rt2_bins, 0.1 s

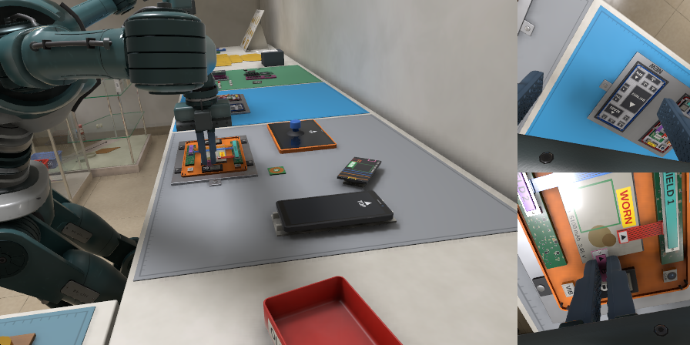R 327 -224 878, 0 0 -100, 94 -35 0, 8. L 401 111 1078, 0 0 -100, 0 100 0, 110. Base. Camera 98 -934 1179, 40 82 -42, 89 -46 -6

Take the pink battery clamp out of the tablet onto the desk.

0 128 127 131 128 128 128 255 128 128 128 128 128 128 0 128 128 128
